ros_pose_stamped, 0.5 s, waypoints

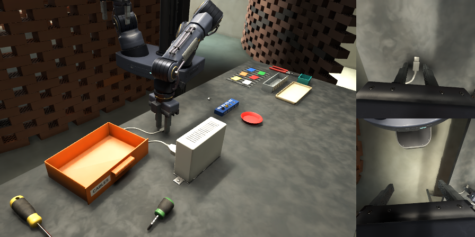R 377 3 309, 0 0 -100, 0 100 0, 110. L 588 374 19, 0 0 -100, 31 95 0, 36. Camera 1270 769 566, -75 -37 -54, -48 88 6
right_pose: {position: {x: 0.3771, y: 0.0030, z: 0.3088}, orientation: {x: 0.000, y: -1.000, z: 0.001, w: 0.001}}
right_gripper: {position: 0.1100}
left_pose: {position: {x: 0.5877, y: 0.3736, z: 0.0187}, orientation: {x: -0.157, y: -0.988, z: 0.001, w: 0.002}}
left_gripper: {position: 0.0359}

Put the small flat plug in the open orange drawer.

right_pose: {position: {x: 0.3772, y: 0.0028, z: 0.3089}, orientation: {x: 0.000, y: -1.000, z: 0.000, w: 0.000}}
left_pose: {position: {x: 0.5880, y: 0.3739, z: 0.0136}, orientation: {x: -0.157, y: -0.988, z: -0.002, w: -0.001}}
left_gripper: {position: 0.0000}
